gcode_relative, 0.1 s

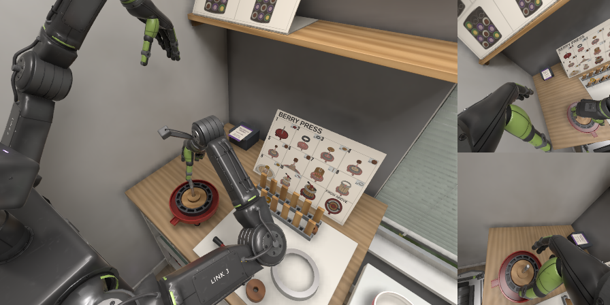R 428 -6 1113, -31 10 -95, 65 75 -13, 81, tips 15 -2 124, 24 95 125, 6 93 125, -10 40 66, -22 39 60. L 499 92 1420, -22 -3 -97, -97 -9 23, 96, tips 15 12 123, 21 -106 124, 4 -106 125, -13 -107 122, -28 -104 102. Base. Camera 107 -417 1651, 58 43 -69, 58 -81 -2

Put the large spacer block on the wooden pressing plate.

T1 G91 G1 X-7.0 Y-10.5 Z13.1 A-4.0 B0.2 C-0.3 S74.3
T1 M100 (thumb) 0.0 1.2 0.0
T1 M100 (index) -0.1 -1.9 0.5
T2 G91 G1 X0.0 Y0.5 Z0.0
